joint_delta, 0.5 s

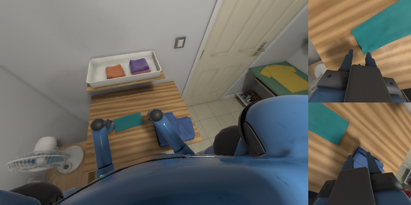R joints -24 -9 120 -11 -86 -23, 447 -98 897, 45 0 -89, 63 -70 32, 42. L joints 4 -7 113 1 -88 -39, 455 234 854, 31 -1 -95, -55 -81 -18, 40. Torso joints 716. Base. Camera 98 -18 1629, 53 -14 -84, -26 -97 0

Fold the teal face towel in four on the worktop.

R674521531589433488501 L503566428519431655503 B500500500
